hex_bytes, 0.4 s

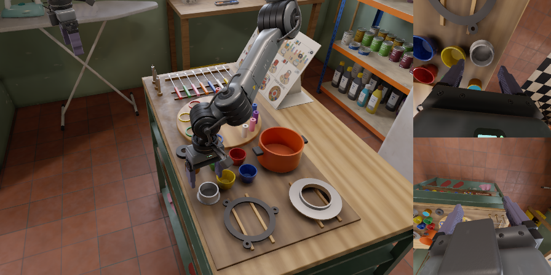R -441 418 947, 0 100 0, -58 0 81, 94. L -2 652 577, 1 100 0, -89 1 -45, 76. Base. Camera 735, 0 65 76, 100 0 0

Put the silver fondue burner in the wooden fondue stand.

80080080080080080000087D7EA8047EB809D88300800800800
